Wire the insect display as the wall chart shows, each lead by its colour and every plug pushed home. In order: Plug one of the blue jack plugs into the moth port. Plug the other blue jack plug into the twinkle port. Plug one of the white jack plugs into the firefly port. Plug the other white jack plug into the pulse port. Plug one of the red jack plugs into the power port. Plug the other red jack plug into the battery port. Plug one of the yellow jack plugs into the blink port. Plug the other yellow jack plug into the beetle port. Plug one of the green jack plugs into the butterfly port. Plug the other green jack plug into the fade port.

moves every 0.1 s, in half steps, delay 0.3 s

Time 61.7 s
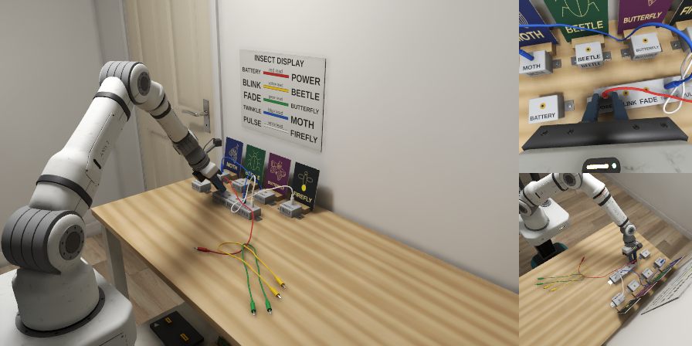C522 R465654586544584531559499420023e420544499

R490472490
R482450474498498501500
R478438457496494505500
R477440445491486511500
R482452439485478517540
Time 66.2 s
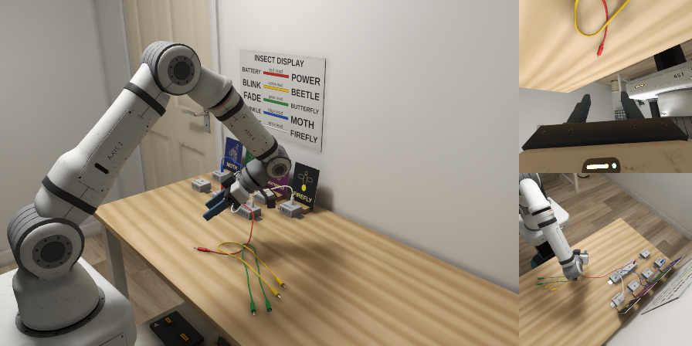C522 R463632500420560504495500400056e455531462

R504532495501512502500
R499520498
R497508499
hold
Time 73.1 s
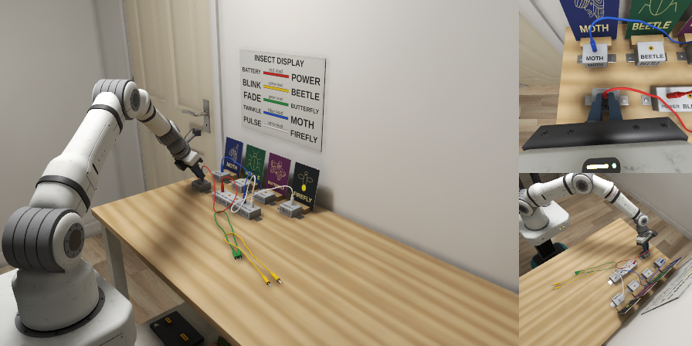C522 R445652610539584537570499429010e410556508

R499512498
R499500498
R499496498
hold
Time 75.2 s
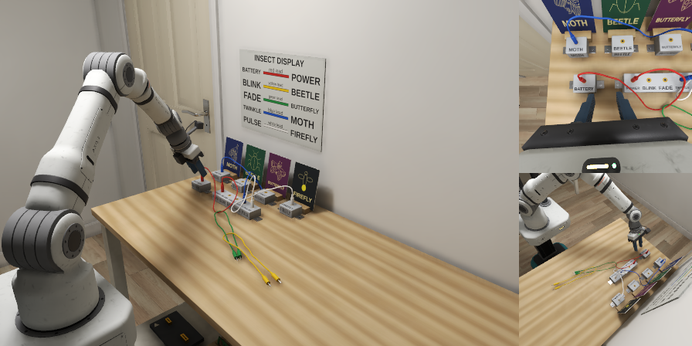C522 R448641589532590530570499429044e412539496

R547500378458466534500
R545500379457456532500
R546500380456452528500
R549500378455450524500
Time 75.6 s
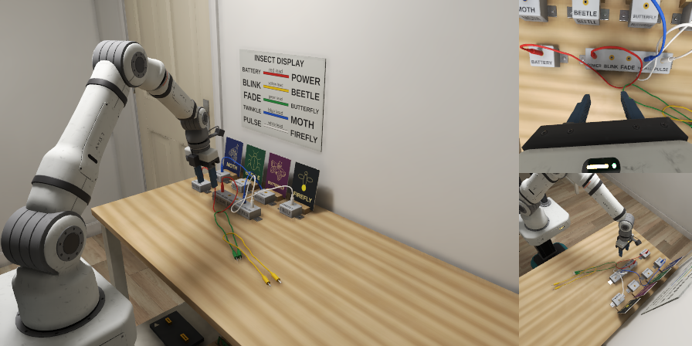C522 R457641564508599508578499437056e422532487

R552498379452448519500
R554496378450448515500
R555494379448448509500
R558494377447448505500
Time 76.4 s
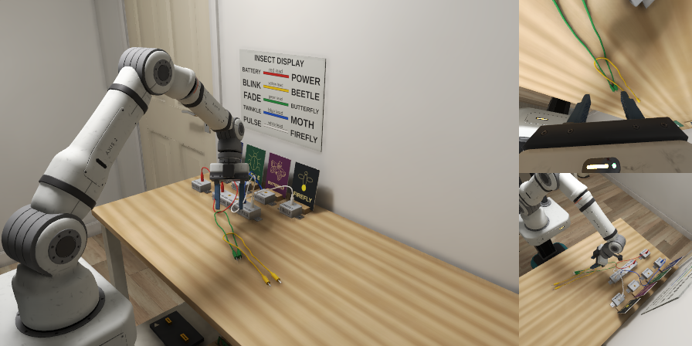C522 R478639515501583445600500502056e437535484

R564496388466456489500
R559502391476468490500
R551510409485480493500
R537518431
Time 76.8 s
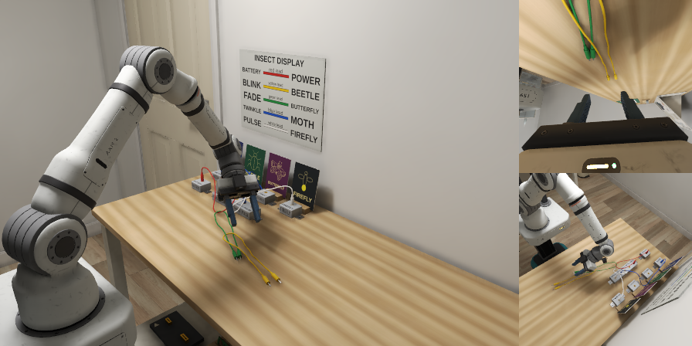C522 R491637492528562427593501536056e438534482

R522518461
R509514482
R502508496
hold
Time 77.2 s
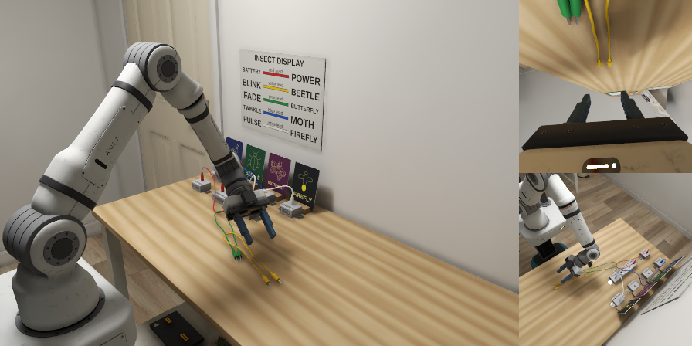C522 R500640475539554426588501547056e442532476

hold
hold
R499506496500500500463
R500516490
R501530480500504500500
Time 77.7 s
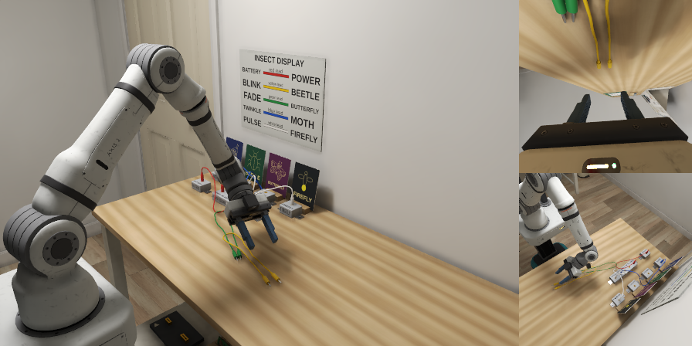C522 R501641474539554426588501547056e444533476

R503540476500508500500
R502548474500510500500
R503550476500508500500
R502550479500506500500
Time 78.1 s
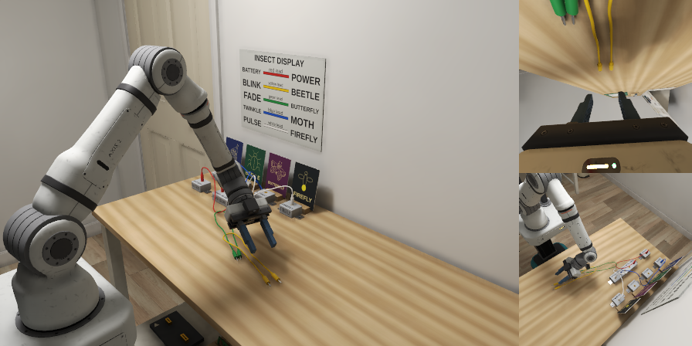C522 R501644472538554425589501546042e445534477

R503546486
R502538492
R501530494500500500482
R501518497
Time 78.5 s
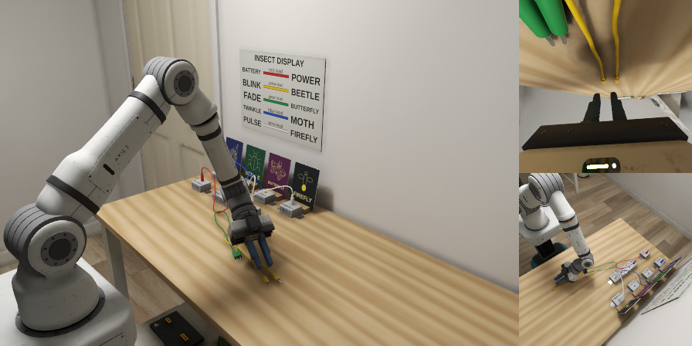C522 R502654467534554423591501541019e451541479

R501510497
hold
hold
hold
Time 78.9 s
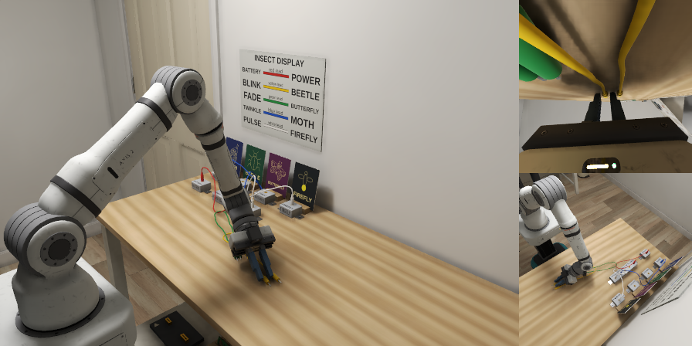C522 R502661465533554423591501540012e454546481

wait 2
R500488500
R499470503
R495442513503502501500
R488426532507504503500
R480428562517510507500
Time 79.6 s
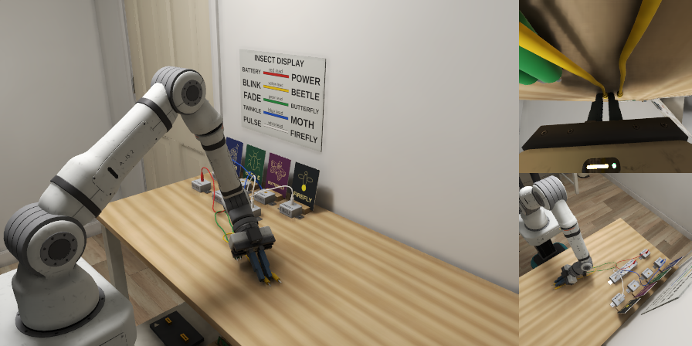C522 R502661465534554423591501541010e454545481

R469444589530518511500
R461466609542524515500
R458482619552528515500
R460490625556532515500
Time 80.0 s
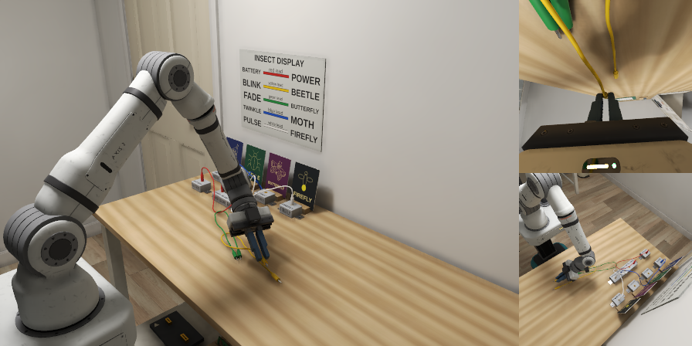C522 R500648472530559425593501538010e447536477

R462494628558534511500
R462494628561532507500
R461492629561532504500
R465490632562532501500
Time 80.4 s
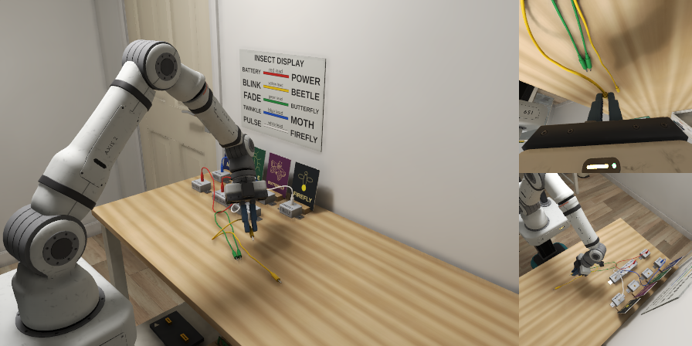C522 R492643495511583445598500520010e442531475

R467490632561532497500
R469488631561532494500
R468484629559532491500
R471484630560532488500
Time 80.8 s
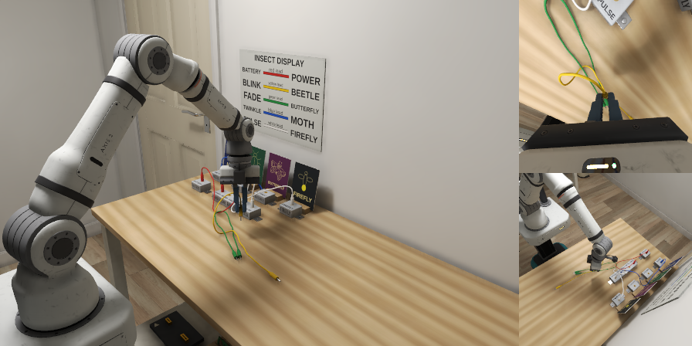C522 R484641522500598482600500497010e438527473

R472488629557532485500
R474492625550528485500
R473502616539522485500
R481520599526514489500
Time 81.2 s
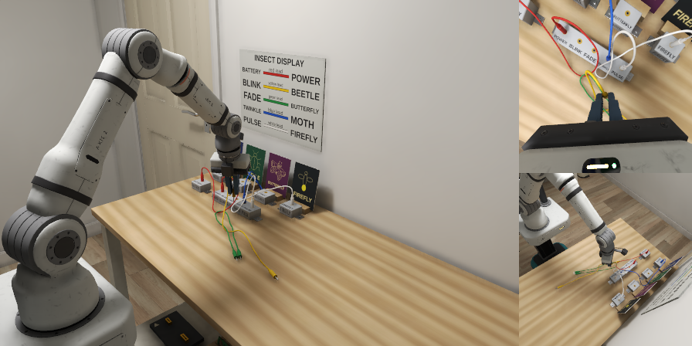C522 R478638548507597522597499475010e433525473

R485538573515508494500
R494542543508504497500
R498540521
R500524507
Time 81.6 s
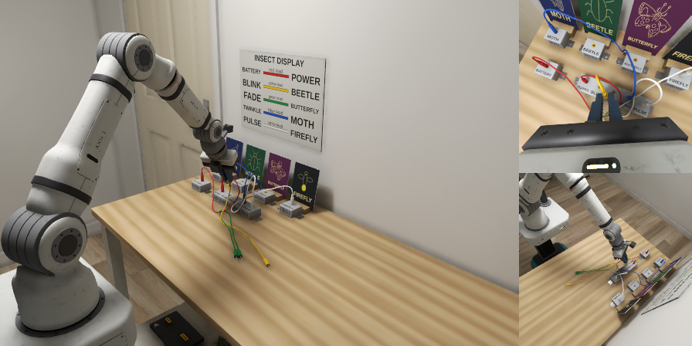C522 R473639571521586546592499460010e428528480

R501514502
hold
hold
hold
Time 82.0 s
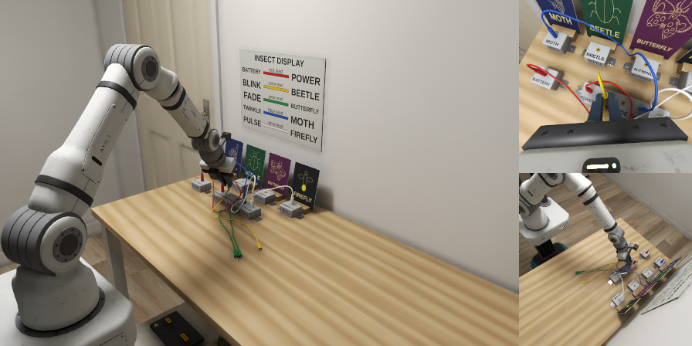C522 R472646577523585548591499458010e429534486

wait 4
R500508500
R502516499
R502518499
R500514500
R500510500
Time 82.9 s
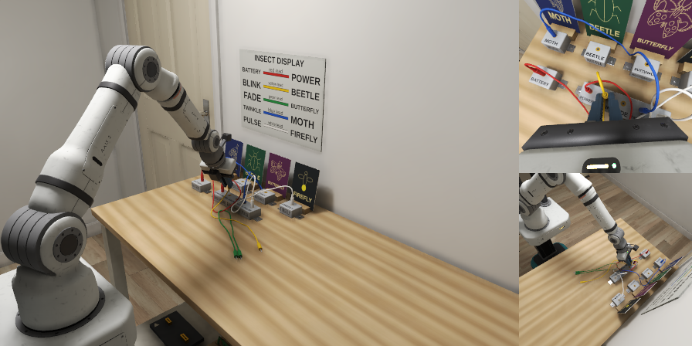C522 R472647578523585548591499458010e429534487

R500510500
hold
R500506500
hold
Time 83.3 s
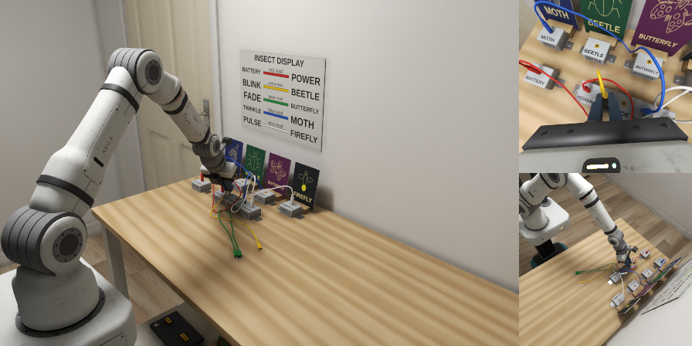C522 R472650578523585548591499458010e430536488

hold
R500512500
R500520500
R500532500
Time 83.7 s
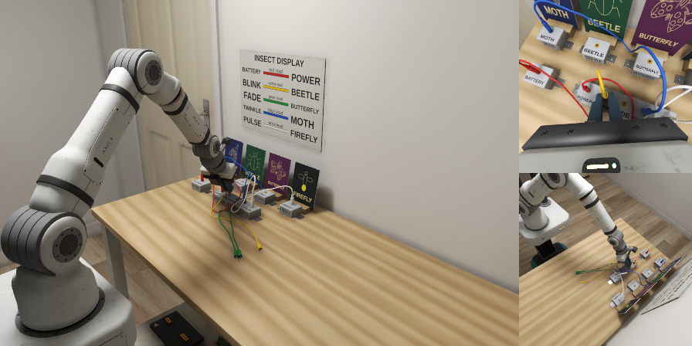C522 R472650578523584549591499458010e430536488

R500536500
R500536500
R499524498
R499512498
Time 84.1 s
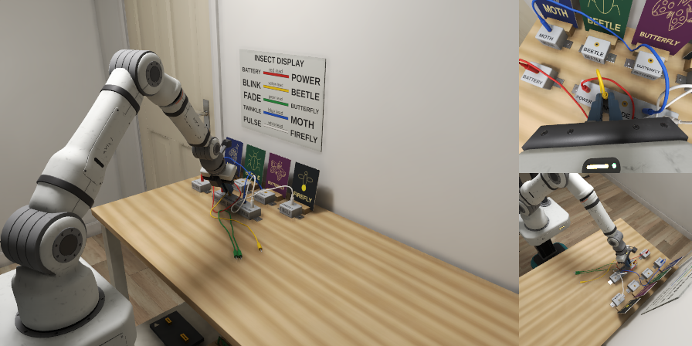C522 R472652578523584549591499458010e430537489

R499502498
R499500498
R499498498
hold
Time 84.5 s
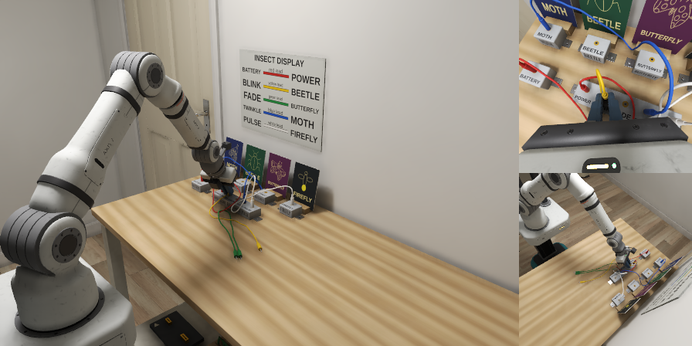C522 R472654578524583550591499458010e430538490

hold
R499500498500500500513
hold
hold
hold
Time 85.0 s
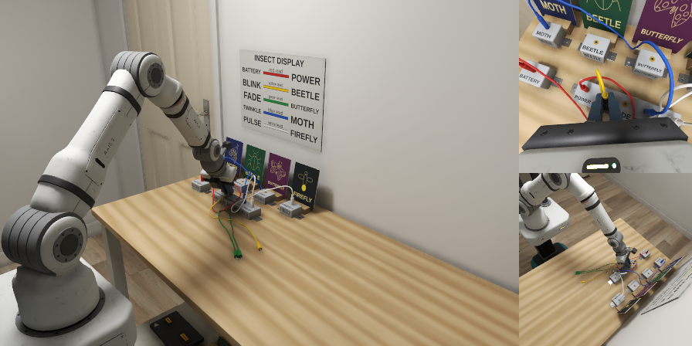C522 R472653578523584549591499458010e430538490

hold
R500500500
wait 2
R497486495
R495470486
R491442470497500502500
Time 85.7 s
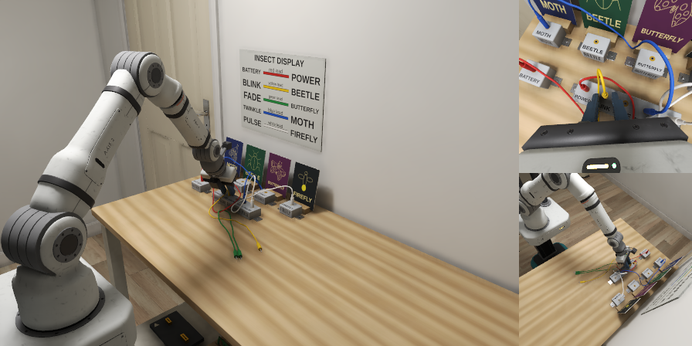C522 R472654578523584549591499458023e430538490

R491424452491500504540
R499414428476500512540
R510420408462500519540
R525434392451498524540
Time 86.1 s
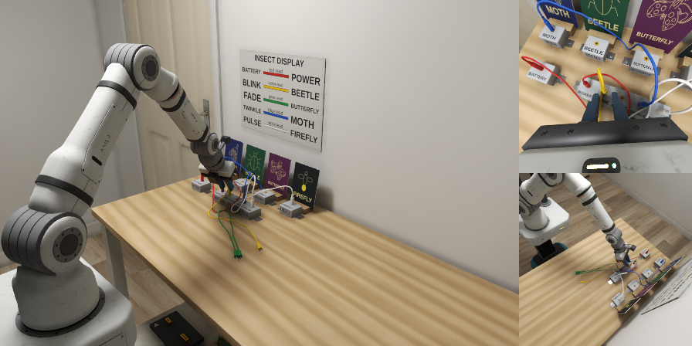C522 R471646573522585547591499458023e429533486

R537448385445498526540
R547460378441498527540
R551468377441498527535
R556472376441498527500
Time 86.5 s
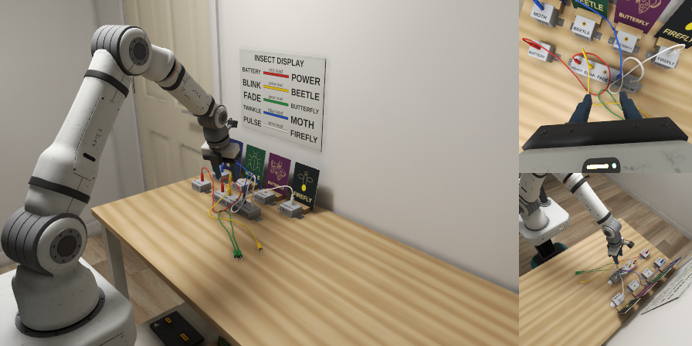C522 R474631554510597523591500459056e428523474

R556472376441498527500
R557470375444498524500
R558470380450498523500
R553474393464498515500
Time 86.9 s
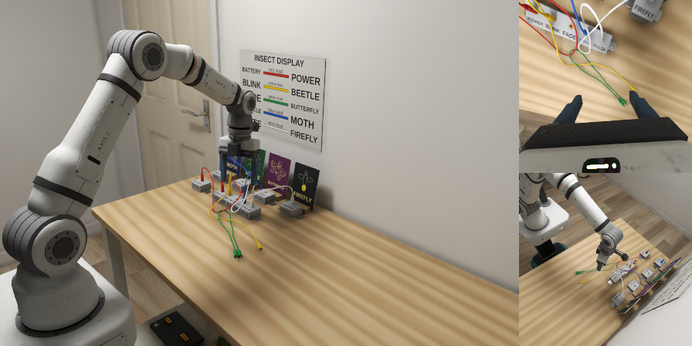C522 R485624530492598483592500460092e436526472

R546480412480500506500
R529486441491500501500
R516492467
R508498490
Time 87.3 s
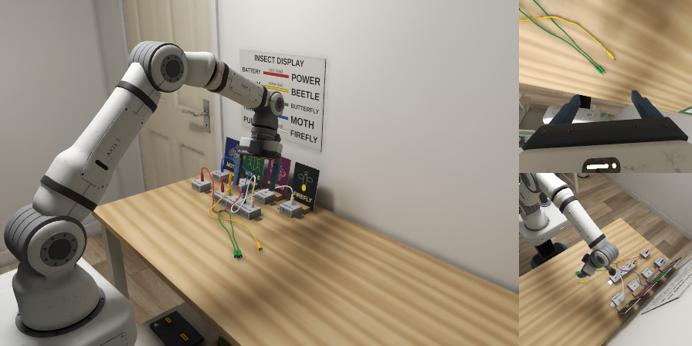C522 R494619509481588457592501461095e446531472

R503500498
hold
hold
R497510507498498501460
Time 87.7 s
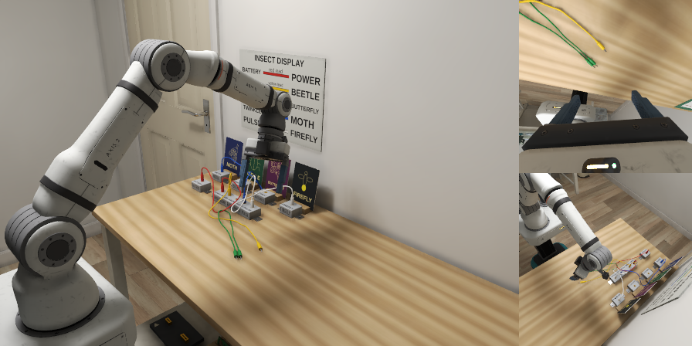C522 R499616501480586454592501461095e448530469

R495522513495492503500
R494536519485478506500
R494542523473462507500
R493546525464450508500
R495546525460446506500
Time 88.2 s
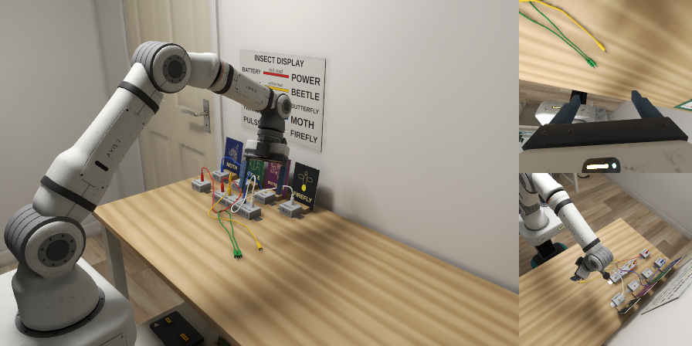C522 R498619502480586452593501463094e449532470

R497548524460444501500
R500550524460448498500
R499552520472462498500
R499552513483476497500
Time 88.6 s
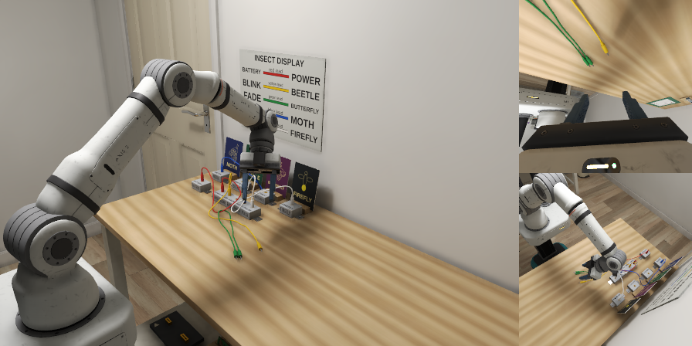C522 R497628507495571430600501494058e448543483

R499538503
R499524498
R501508497500500500500
hold
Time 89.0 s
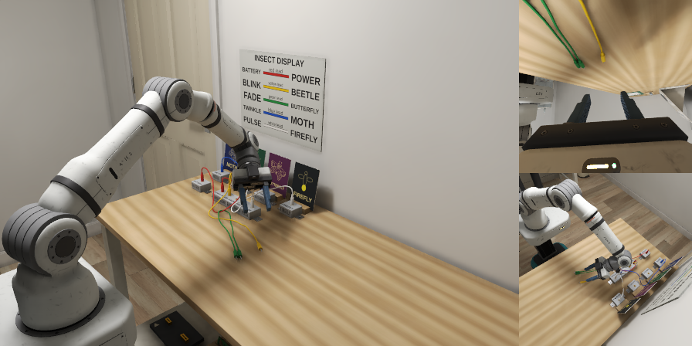C522 R497638511517555418598501522055e445554494

R500500500
hold
R500502500500500500472
R501510494
R502522489
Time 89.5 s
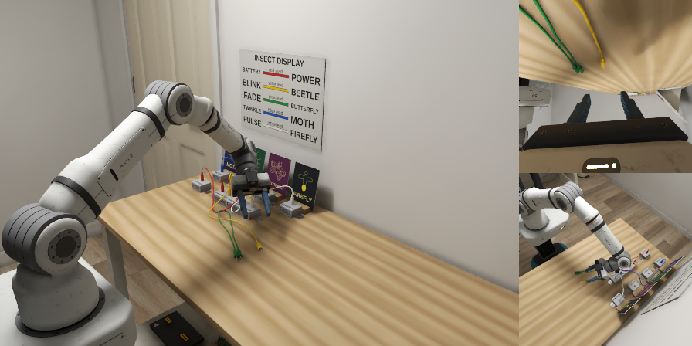C522 R497641511519554418597501523055e445556495

R504540481
R505554475
R505562475
R502562479
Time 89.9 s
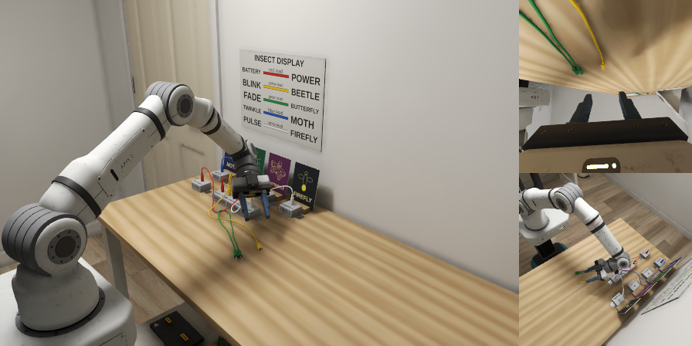C522 R497643510519554418597501523045e446556495

R503554486502500499500
R502540492502500499473
R501524494
R501512497500500500500
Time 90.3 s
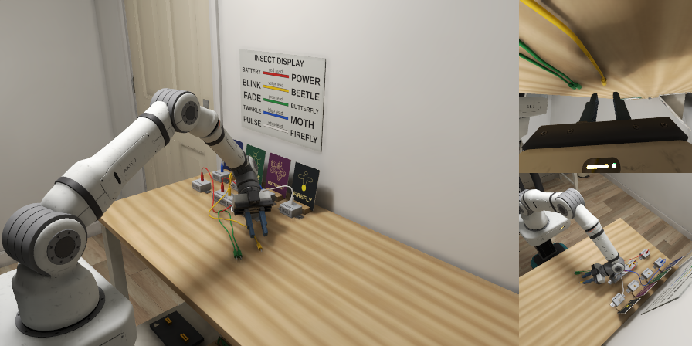C522 R498655506519554418597501523027e448561496

hold
hold
R497502499
hold
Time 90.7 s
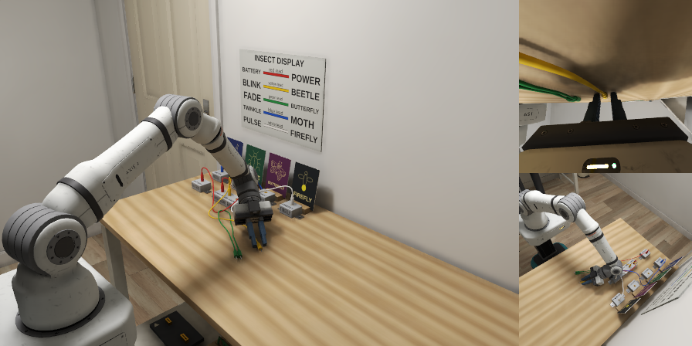C522 R499661504519554418597501523015e450564497

hold
R497488499
R497470499
R500436500503502501500
R498410501506506501500
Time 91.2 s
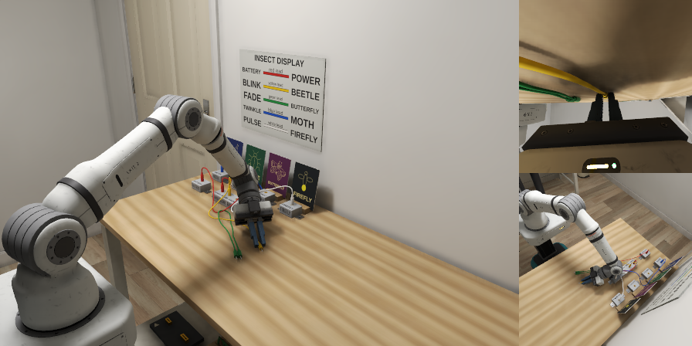C522 R499661504519554418597500523010e450564497

R496392508517514503500
R492388520525520505500
R485394545537530504500
R478412574546536503500
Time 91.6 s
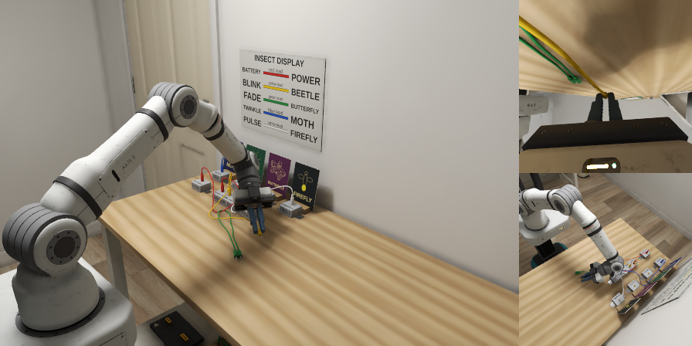C522 R498647505517557419598501521010e448556494

R475438600552540501500
R473464619554540497500
R471486630553540492500
R471500634552540491500
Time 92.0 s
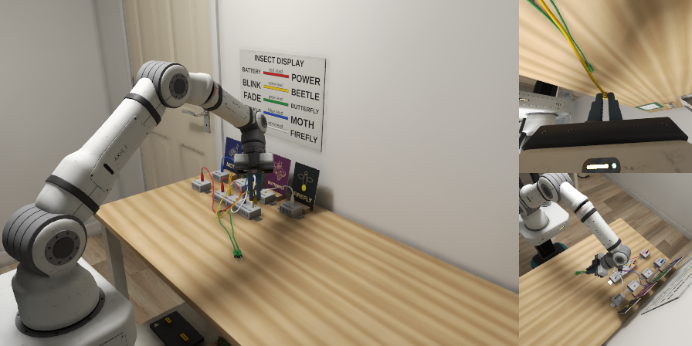C522 R495628516500577436600500499010e445543486

R474506635551542486500
R476506638552542481500
R476504638552542476500
R478502637549540473500
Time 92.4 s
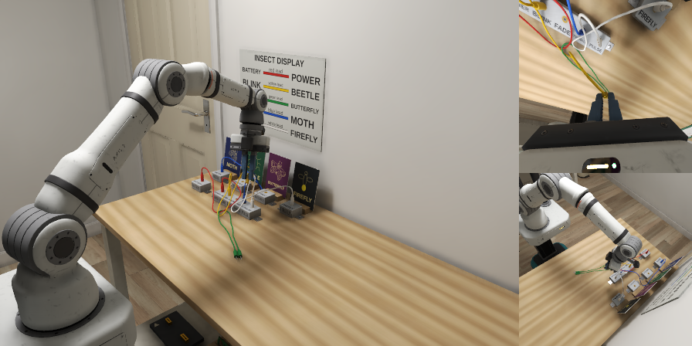C522 R489625542491595470596500471010e444542486

R481502635546540471500
R483502633543540468500
R486508631541540464500
R487518628538538464500
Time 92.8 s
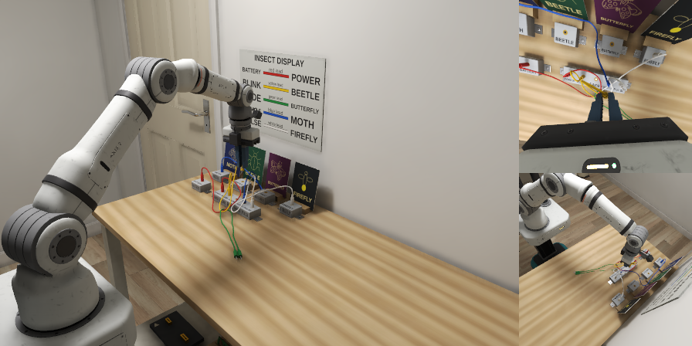C522 R485625569504600504583499445010e438541488

R490540616530532467500
R493560599524526471500
R499576569516516481500
R504578541509510489500
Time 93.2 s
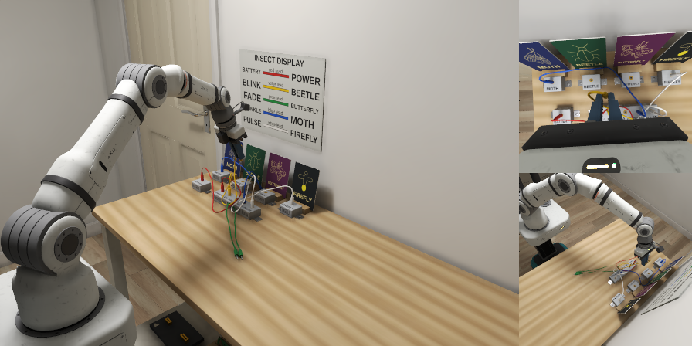C522 R482627595531592525565499424010e430546496

R508566519505504494500
R504548509
R502528503
R500512500
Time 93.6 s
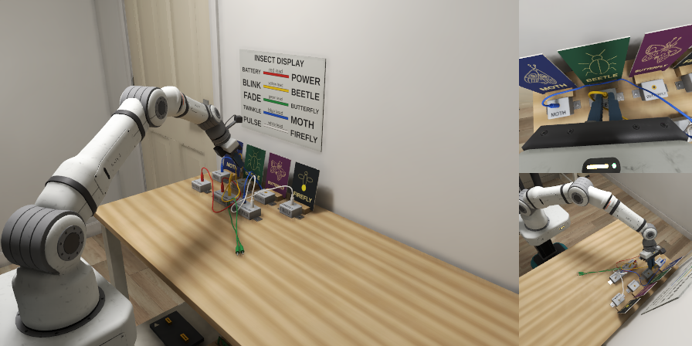C522 R482641607545584529556499417010e427560506

R500506500
hold
hold
hold
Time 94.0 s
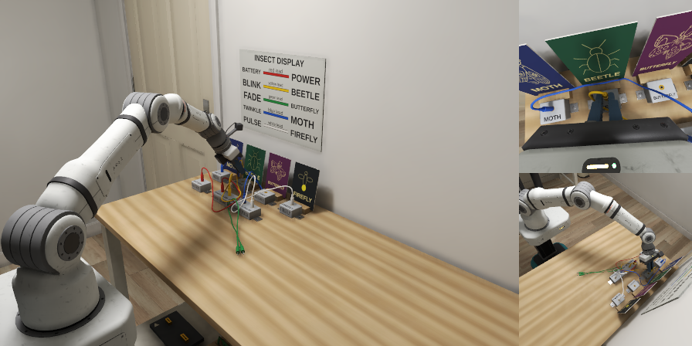C522 R483646608545584530556499417010e428564508

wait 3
R501508497
R499514496
R501518497
R500514500
R500512500
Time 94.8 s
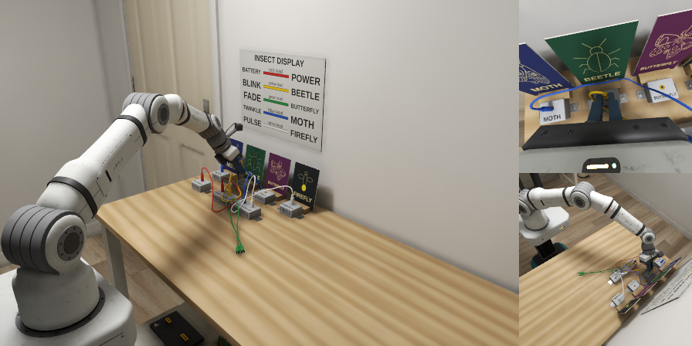C522 R483647608545584530556499417010e428565508

R500508500
R499506498
hold
hold
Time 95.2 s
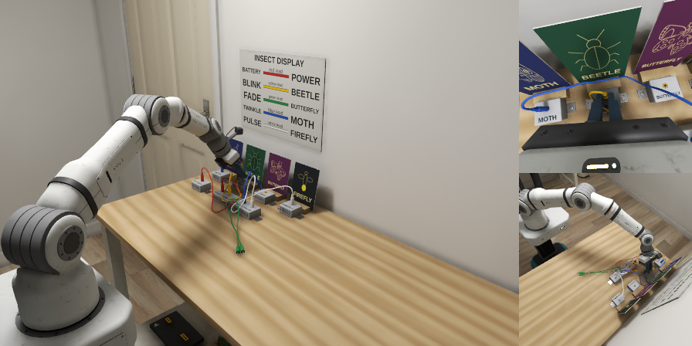C522 R483650608545584530556499417010e428566509

hold
R500512500
R500520500
R500534500
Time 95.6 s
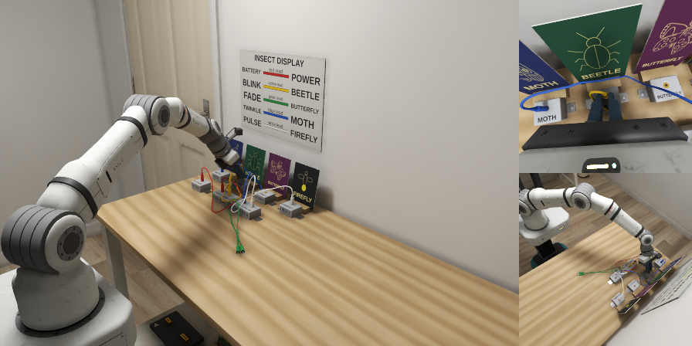C522 R483651608546584531556500417010e428566509

R500542500
R499542498
R499530498
R499512498
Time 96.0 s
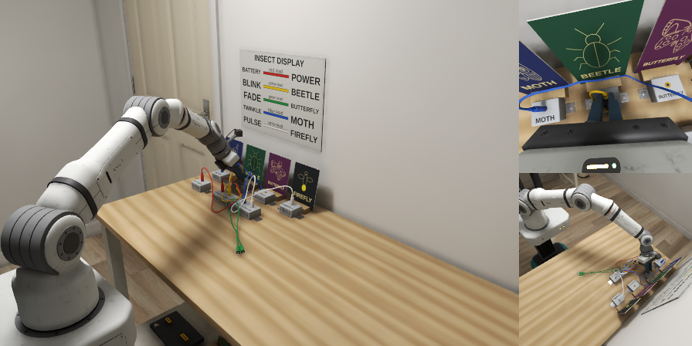C522 R483652608546583531556500417010e428567509

R499500498
R499496498
hold
hold
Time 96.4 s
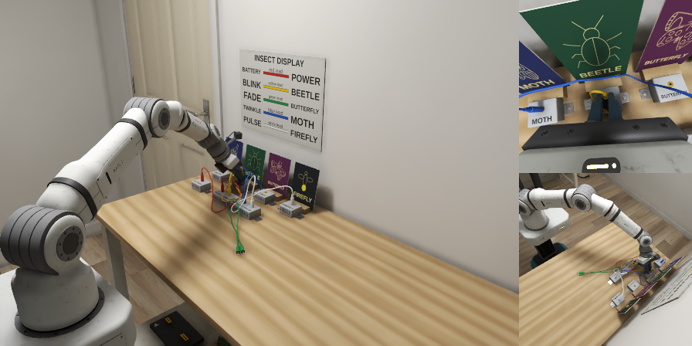C522 R483654608547583531556500417010e428568509

R499496498498500501514
R499498498
hold
hold
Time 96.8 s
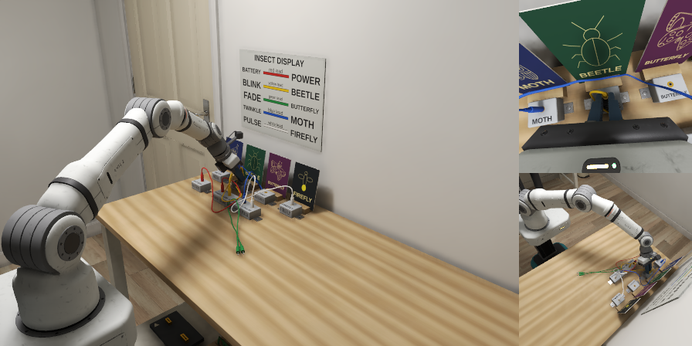C522 R483654608545584530556499417010e428568509

hold
hold
hold
hold
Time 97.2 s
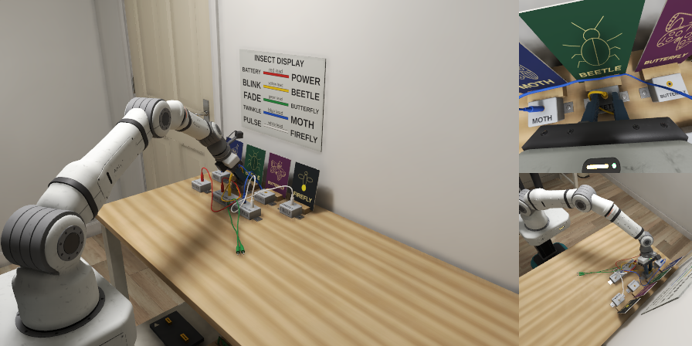C522 R483654608545584530556499417023e428568509

R495488496
R489472491
R479446480500498500500
R470428467496496505532
